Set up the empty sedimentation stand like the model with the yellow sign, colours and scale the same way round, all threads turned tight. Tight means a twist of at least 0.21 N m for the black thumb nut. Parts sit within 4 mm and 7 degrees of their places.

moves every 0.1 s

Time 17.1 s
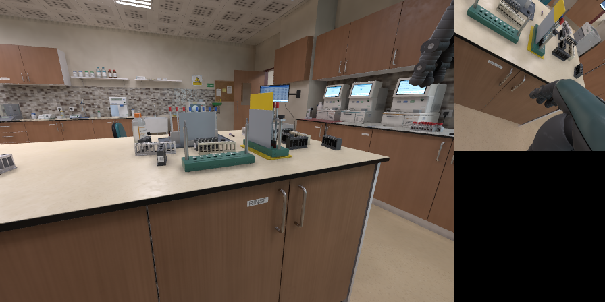C515 R571492305499600500488500599096t515488623i521606624m504606625r487607622l472604602e596504231 E493515

R499500499
R499498499
R499494499e501496500
R498489499e502490500
R498484499e502485500
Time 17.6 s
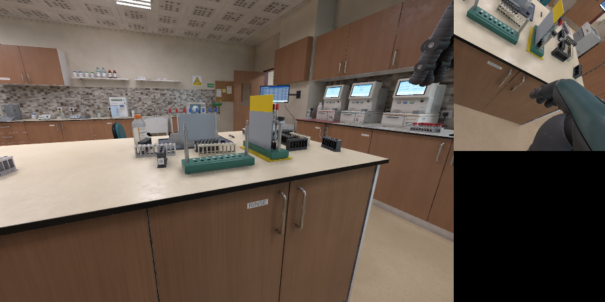C515 R571492304499600500488500599096t515488623i521606624m504606625r487607622l472604602e596505231 E493515

R499480499e501482500
R499476499e499478501
R499473500e498476502
R498475500e500478501
R499477499e501479501
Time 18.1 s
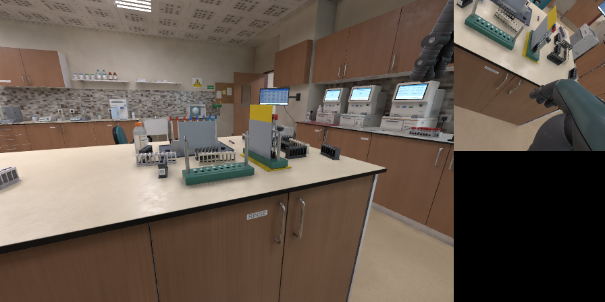C515 R571490305499600500488500599096t515488623i521606624m504606625r487607622l472604602e595504232 E493515

R499480499e502481500
R499479499e502481500
R499478499e501480500
R499479499e502480500
R498479499e502480500
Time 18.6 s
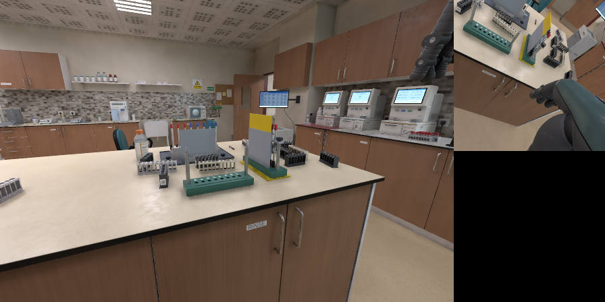C515 R571490304499600500488500599096t515488623i521606624m504606625r487607622l472604602e595505232 E493515

R499478499e502480500
R499478499e501479500
R499478499e501480500
R498480499e502481500
R498479499e501480500
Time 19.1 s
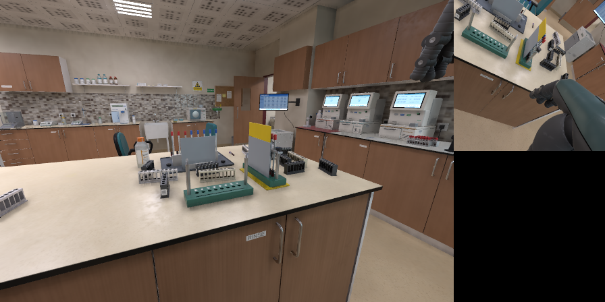C515 R571491304499600500488500599096t515488623i521606624m504606625r487607622l472604602e595504232 E493515

R499479499e502480500
R499477499e501480501
R499479499e502481501
R498480499e502481500
R498480499e502481499
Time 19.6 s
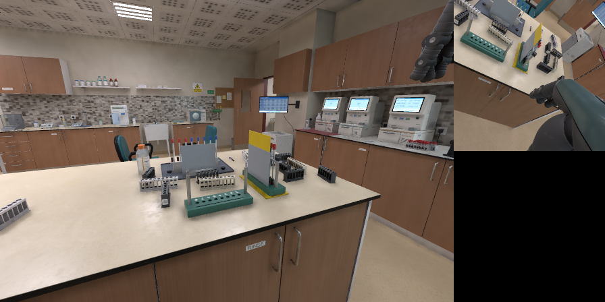C515 R571490304499600500488500599096t515488623i521606624m504606625r487607622l472604602e595505232 E493515

R499482499e503482499
R499486499e506485499
R499492499e505492499
hold
hold
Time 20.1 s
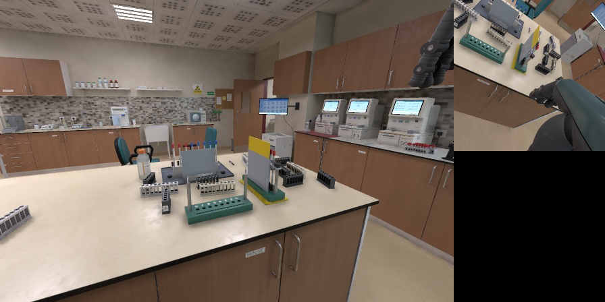C515 R571492304499600500488500599096t515488623i521606624m504606625r487607622l472604602e596505231 E493515

hold
hold
hold
R498497499
R498493499e501495501
R498488499e502490500
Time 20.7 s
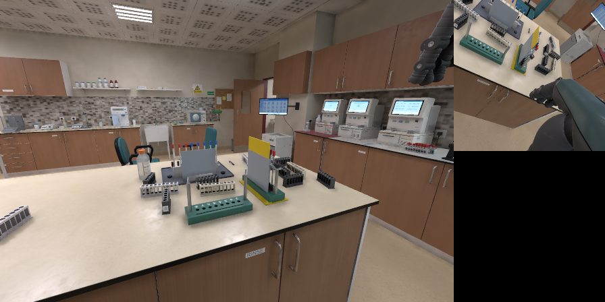C515 R571492304499600500488500599096t515488623i521606624m504606625r487607622l472604602e596505231 E493515

R499484499e503485500
R499480499e502481500
R499475499e500478501
R498472499e498476502
R498474499e498477501
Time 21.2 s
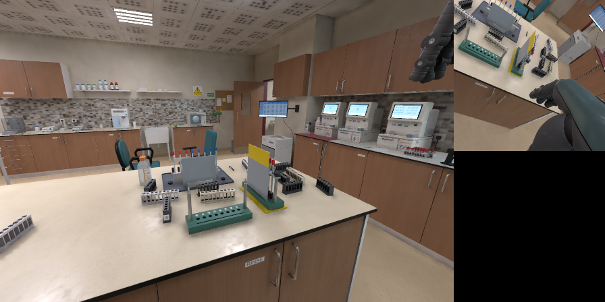C515 R571490304499600500488500599096t515488623i521606624m504606625r487607622l472604602e595505232 E493515

R499477499e500479500
R499478499e502481500
R499478499e502480501
R499480499e502481500
R498481499e502482500
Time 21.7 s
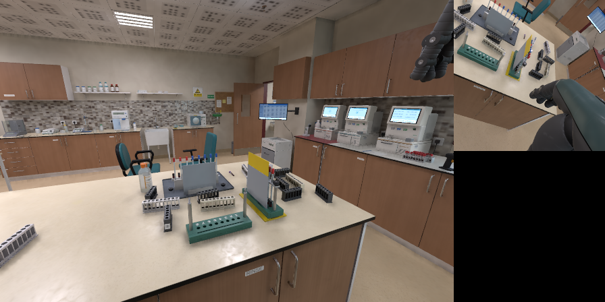C515 R571490304499600500488500599096t515488623i521606624m504606625r487607622l472604602e595504232 E493515

R498479499e501481500
R498479499e502481500
R498479499e502480500
R499479499e502480500
R499478499e502480500
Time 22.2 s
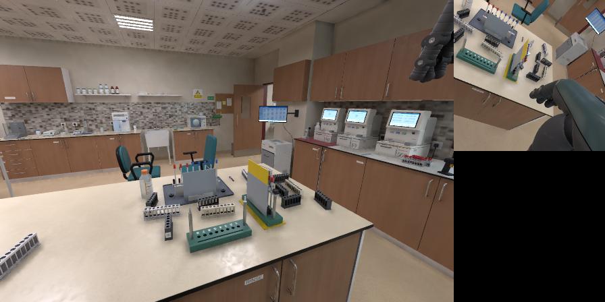C515 R571490304499600500488500599096t515488623i521606624m504606625r487607622l472604602e595504232 E493515

R499477499e501479501
R498478499e502480501
R498479499e502481500
R498479499e502481500
R499479499e502481500
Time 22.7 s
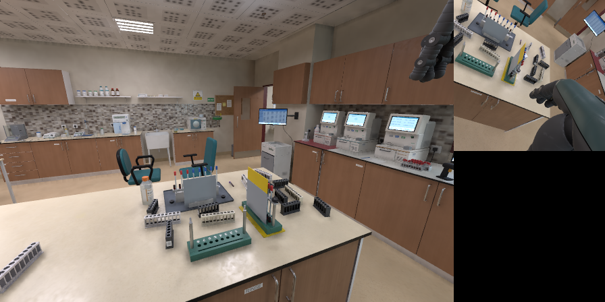C515 R571490304499600500488500599096t515488623i521606624m504606625r487607622l472604602e595504232 E493515

R499479499e502481500
R498482499e503482499
R498486499e506485498
R498491498e505491499
R499496498
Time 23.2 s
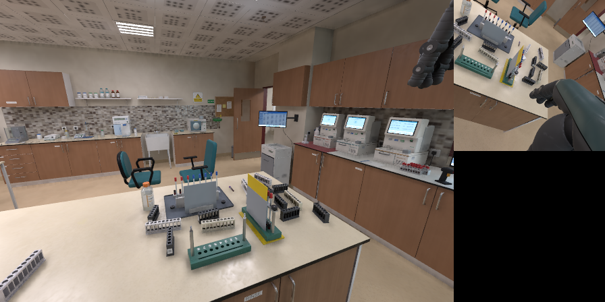C515 R571492304499600500488500599096t515488623i521606624m504606625r487607622l472604602e596505231 E493515

hold
hold
hold
E497503
E479520
E452547
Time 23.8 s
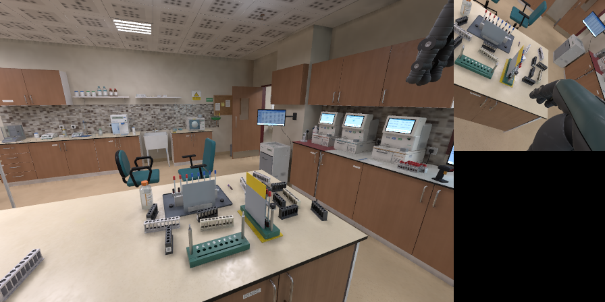C516 R569492306499600500486500599096t515488623i521606624m504606625r487607622l472604602e596504233 E491516

E428570
E422577
E439560
hold
hold
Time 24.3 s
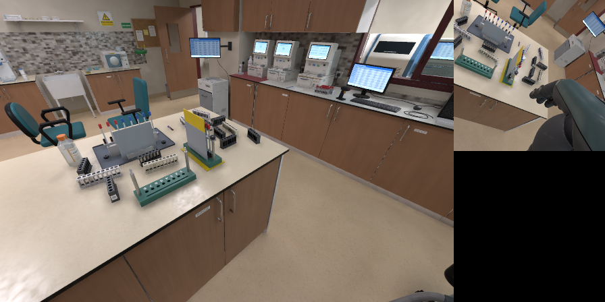C535 R540484325499600500455500589096t515488623i521606624m504606625r487607622l472604602e589497265 E472534

hold
hold
hold
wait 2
B501499499
B503496498
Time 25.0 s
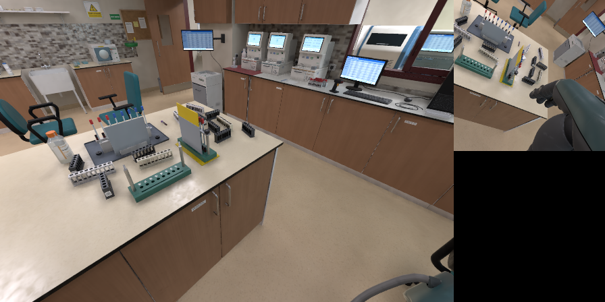C536 R538484326499600500453500588096t515488623i521606624m504606625r487607622l472604602e588496267 E471535

B506492496
B510488494
B513484491
B516481489
B518477488
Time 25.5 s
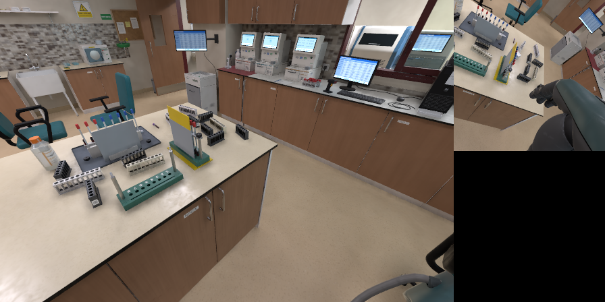C536 R539484326499600500453500588096t515488623i521606624m504606625r487607622l472604602e587496266 E471535

B521474486
B523470484
B526467482
B528464481
B531461479
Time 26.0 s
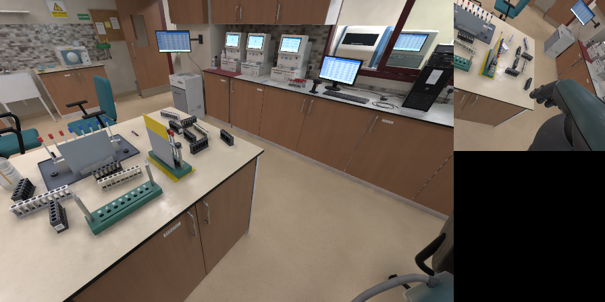C536 R539484326499600500453500588096t515488623i521606624m504606625r487607622l472604602e587496265 E471535

B532459478
B534457476
B535454475
B537452474
B538451474
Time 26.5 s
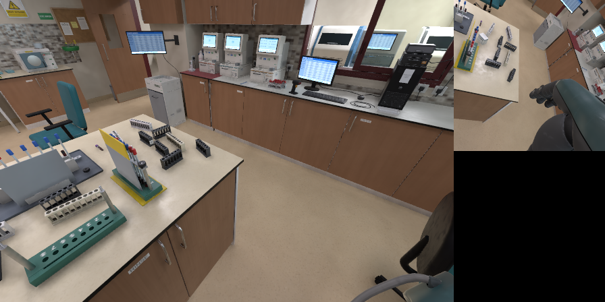C536 R539484326499600500453500588096t515488623i521606624m504606625r487607622l472604602e587496265 E471535

B539450473
B539449473
B540449472
B540448472
B540448472
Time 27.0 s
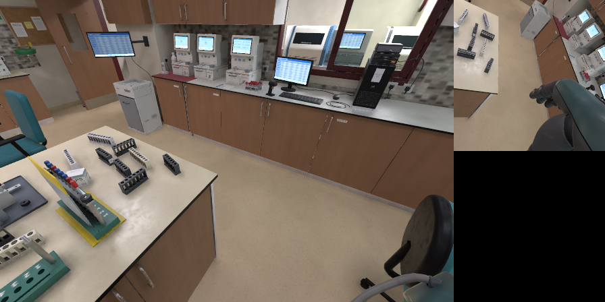C536 R538484326499600500453500588096t515488623i521606624m504606625r487607622l472604602e586496264 E471535

B540449473
B539450473
B538450473
B538451474
B537453475
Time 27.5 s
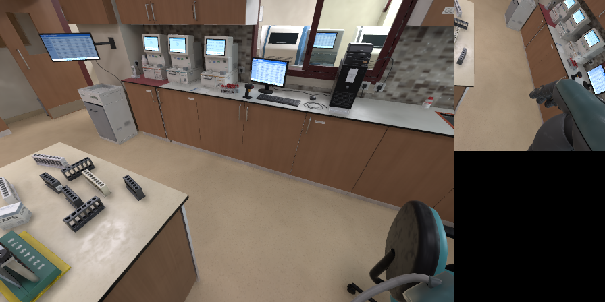C536 R538484326499600500453500588096t515488623i521606624m504606625r487607622l472604602e586496264 E471535

B535455476
B533457477
B532460478
R499499497 B530462479
B527465481
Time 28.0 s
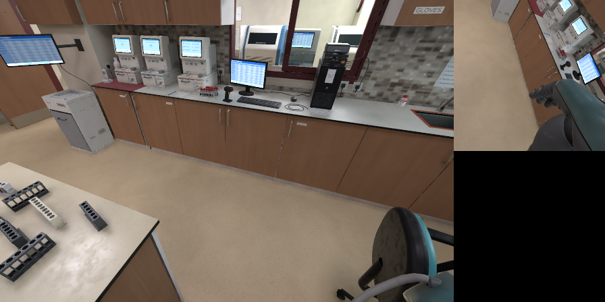C536 R538484326499600500453500588096t515488623i521606624m504606625r487607622l472604602e586496265 E471535

B525468483
B523471484
B520475486
B517478488
B515482490
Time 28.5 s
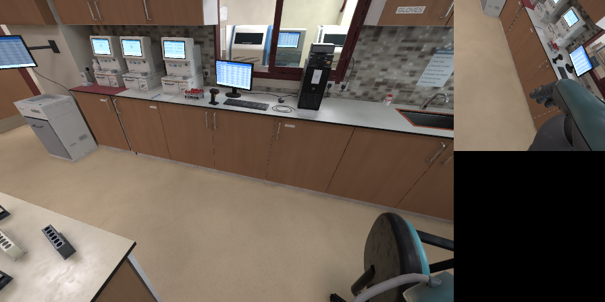C536 R538484326499600500453500588096t515488623i521606624m504606625r487607622l472604602e587496265 E471535

B512485492
B508490494
B505493497
hold
B503499499
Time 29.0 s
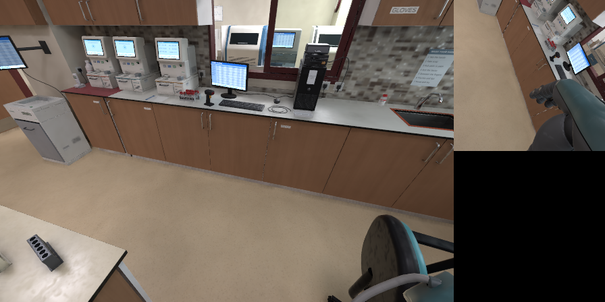C536 R538484326499600500453500588096t515488623i521606624m504606625r487607622l472604602e587496266 E471535

B506499497
B511497495
B515494493
B520492491
B524491489
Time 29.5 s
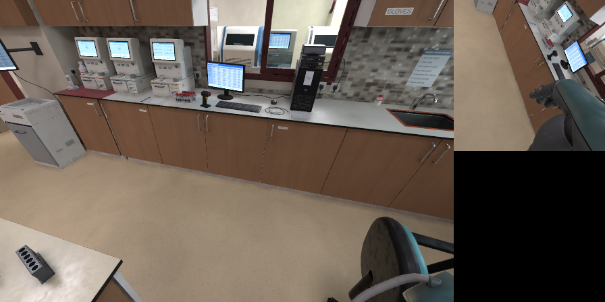C536 R539484326499600500453500588096t515488623i521606624m504606625r487607622l472604602e588496266 E471535

B528490487
B532489486
B536487484
B540486483
B543485481
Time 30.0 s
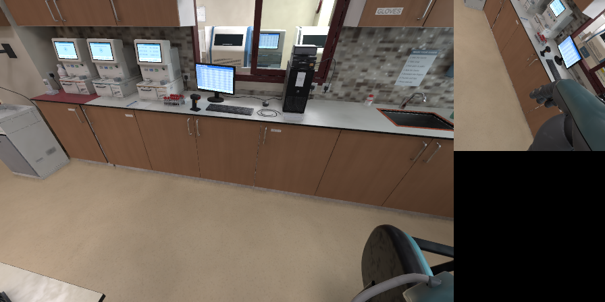C536 R538484326499600500453500588096t515488623i521606624m504606625r487607622l472604602e588496265 E471535

B546484479
B549482478
B551481477
B553480476
B555479475
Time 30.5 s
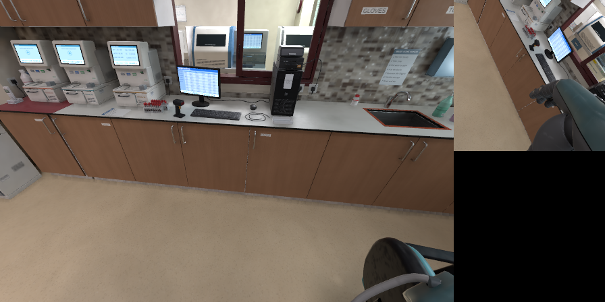C536 R538484326499600500453500588096t515488623i521606624m504606625r487607622l472604602e588496265 E471535

B558479474
B559479473
B560478473
B560478473
B560478473
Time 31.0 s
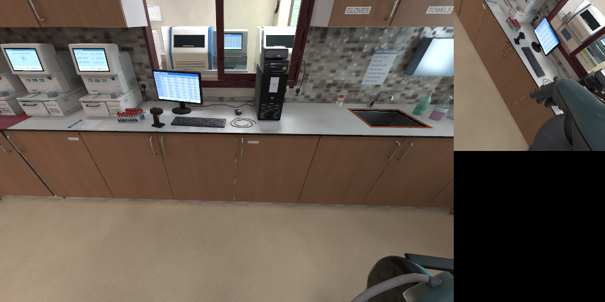C536 R538484326499600500453500588096t515488623i521606624m504606625r487607622l472604602e588496264 E471535

B560478473
B560477473
B560478473
B559478473
B557479474
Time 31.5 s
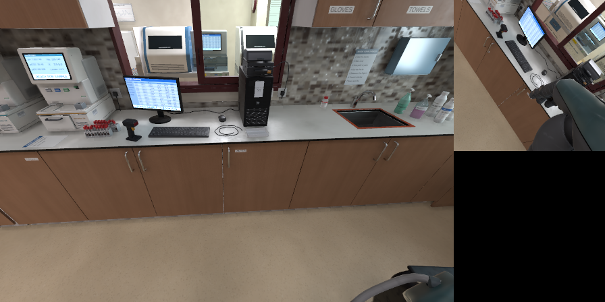C536 R538484326499600500453500588096t515488623i521606624m504606625r487607622l472604602e588496264 E471535

B555480475
B554481476
B552481477
B549482478
B545483480
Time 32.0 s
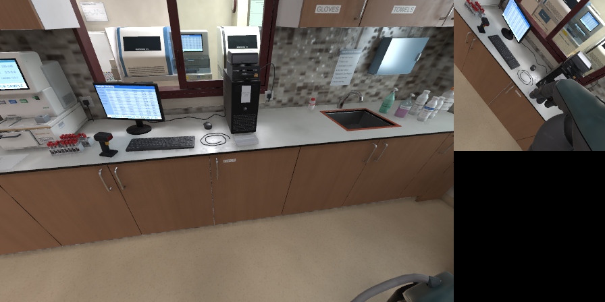C536 R538484326499600500453500588096t515488623i521606624m504606625r487607622l472604602e588496264 E471535

B542485481
B539486482
B535487484
B531489486
B528491488
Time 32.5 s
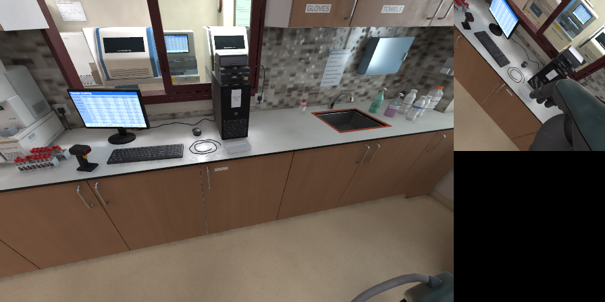C536 R538484326499600500453500588096t515488623i521606624m504606625r487607622l472604602e588496265 E471535

B524492489
B519493491
B514495493
B510497496
B506498498
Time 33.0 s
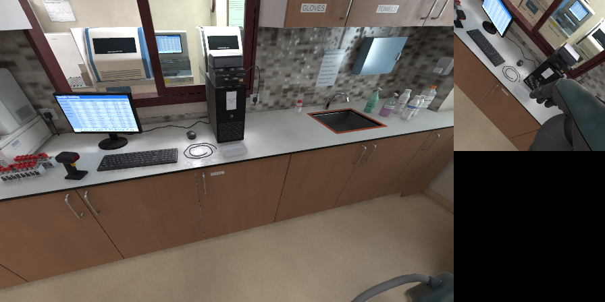C536 R538484326499600500453500588096t515488623i521606624m504606625r487607622l472604602e588496266 E471535

B502500499
B500504498
B499510496
B498515494
B498520492
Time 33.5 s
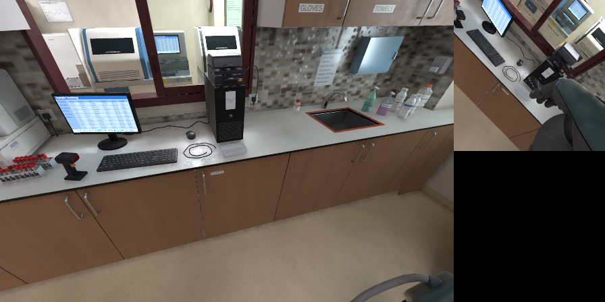C536 R538484326499600500453500588096t515488623i521606624m504606625r487607622l472604602e588496267 E471535

B498526489
B497531487
B497536485
B497540484
B496544481
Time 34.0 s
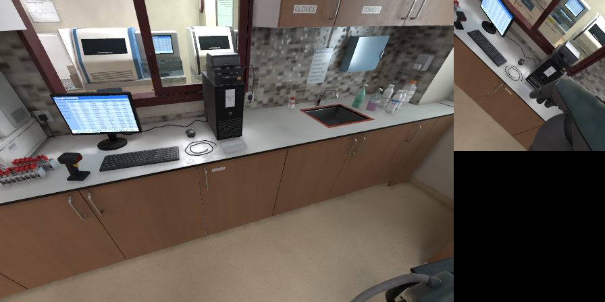C536 R538484326499600500453500588096t515488623i521606624m504606625r487607622l472604602e589496268 E471535

B495548480
B495553478
B496557477
B496560475
B495563474
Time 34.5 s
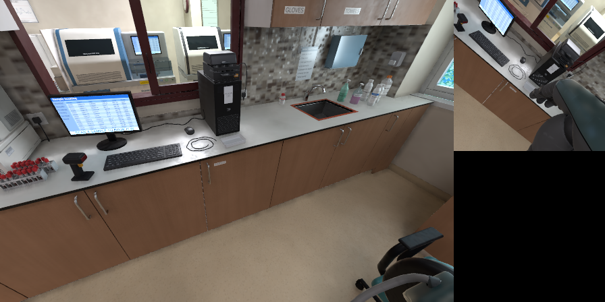C536 R538484326499600500453500588096t515488623i521606624m504606625r487607622l472604602e590496269 E471535

B494566472
B495568471
B495570471
B495572470
B494574470
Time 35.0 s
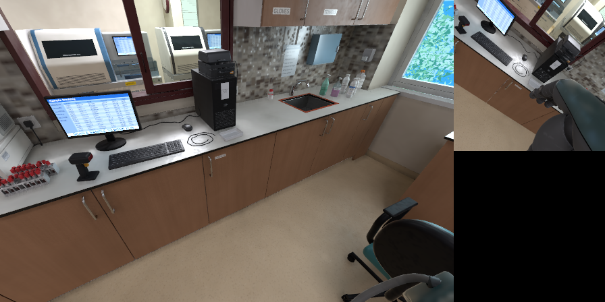C536 R538484326499600500453500588096t515488623i521606624m504606625r487607622l472604602e590496270 E471535

B494575469
B494575469
B495575468
B495575469
B494575469
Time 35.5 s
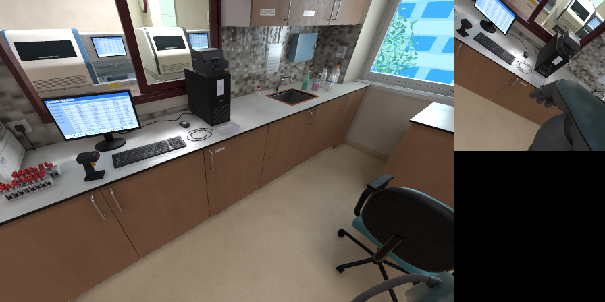C536 R538484326499600500453500588096t515488623i521606624m504606625r487607622l472604602e590496270 E471535

B494574470
B494572470
B495570470
B495568471
B495566473
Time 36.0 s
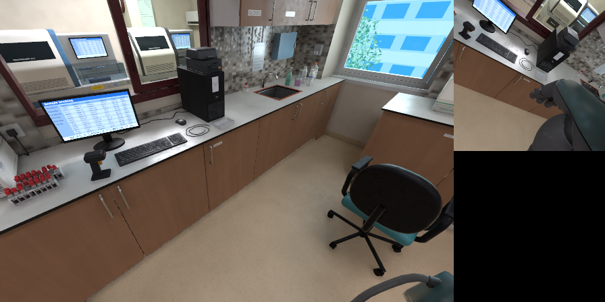C536 R538484326499600500453500588096t515488623i521606624m504606625r487607622l472604602e590496270 E471535

B495564474
B495561475
B495557476
B495553478
B496549479
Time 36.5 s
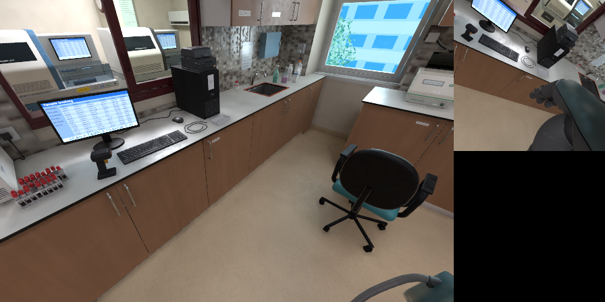C536 R539484326499600500453500588096t515488623i521606624m504606625r487607622l472604602e590496269 E471535

B496545481
B496540483
B497536486
B498531487
B498526489
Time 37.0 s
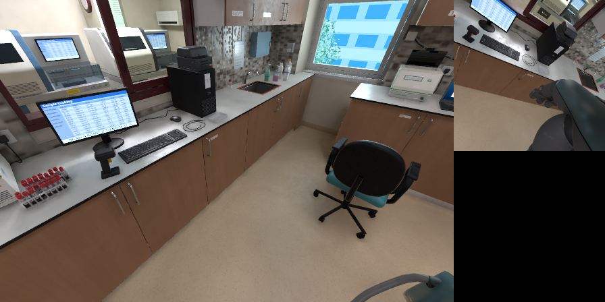C536 R539484326499600500453500588096t515488623i521606624m504606625r487607622l472604602e589496268 E471535

B498521491
B498516494
B499510496
B499504498
B499502499
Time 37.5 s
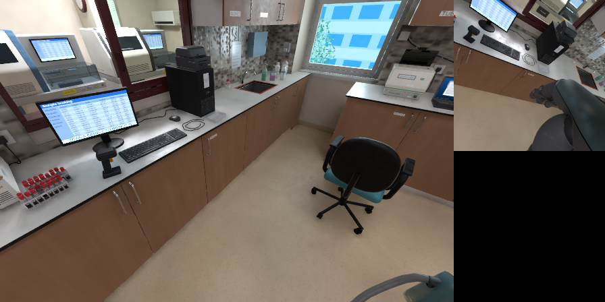C536 R539484326499600500453500588096t515488623i521606624m504606625r487607622l472604602e589496267 E471535

B496504498
B492508495
B488512492
B484517490
B480521488
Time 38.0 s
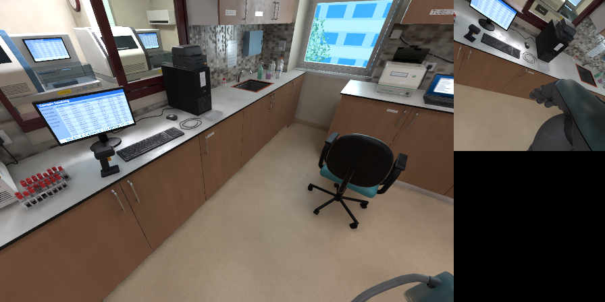C536 R538484325499600500453500588096t515488623i521606624m504606625r487607622l472604602e588496267 E471535

B477524486
B474527484
B471530482
B468534481
B466537479
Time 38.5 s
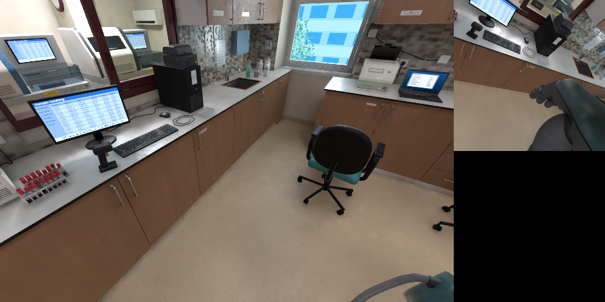C536 R538484326499600499453500588096t515488623i521606624m504606625r487607622l472604602e588496269 E471535

B463540477
B460542475
B458545473
B456547472
B454549471
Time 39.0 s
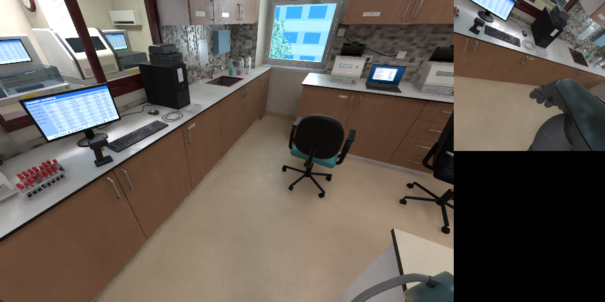C536 R538484326499600500453500588096t515488623i521606624m504606625r487607622l472604602e588496271 E471535

B452551471
B451553470
B450554469
B450555468
B449555467
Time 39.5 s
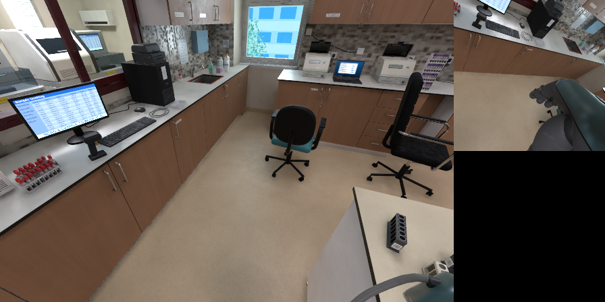C536 R538484326499600500453500588096t515488623i521606624m504606625r487607622l472604602e588496272 E471535

B449555467
B448555468
B449556468
B449555468
B450554468
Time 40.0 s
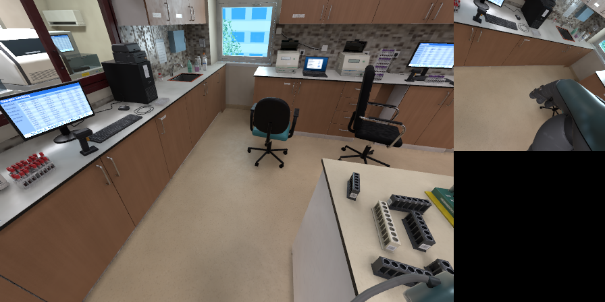C536 R538484326499600500453500588096t515488623i521606624m504606625r487607622l472604602e588496272 E471535

B451553469
B452552470
B454549471
B456547473
B458545474
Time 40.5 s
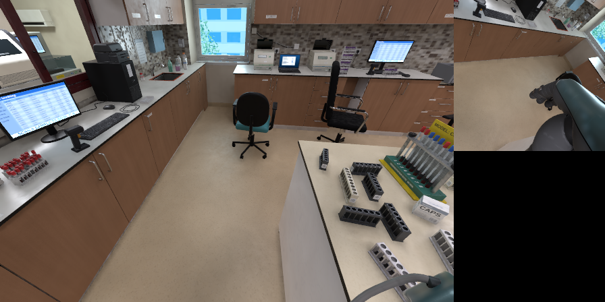C536 R538484326499600500453500588096t515488623i521606624m504606625r487607622l472604602e588496271 E471535

B459543475
B462541476
B464538478
B467534480
B470531482
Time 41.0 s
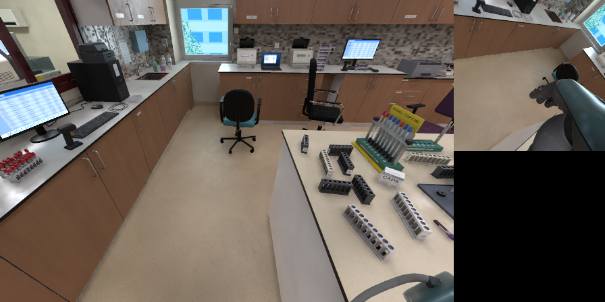C536 R538484326499600500453500588096t515488623i521606624m504606625r487607622l472604602e588496270 E471535

B474528483
B477524485
B481520488
B484517490
B488513492
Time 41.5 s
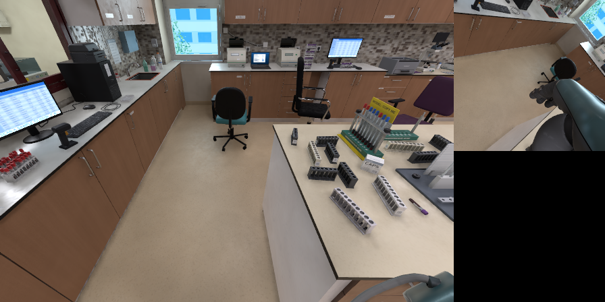C536 R539484326499600500453500588096t515488623i521606624m504606625r487607622l472604602e588496269 E471535

B491509495
B495505497
B498501499
B499497499
B499494498
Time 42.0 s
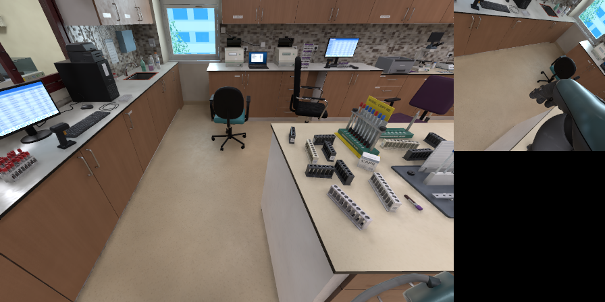C536 R539484326499600500453500588096t515488623i521606624m504606625r487607622l472604602e588496267 E471535

B498490495
B498486494
B497482492
B496479491
B495476489
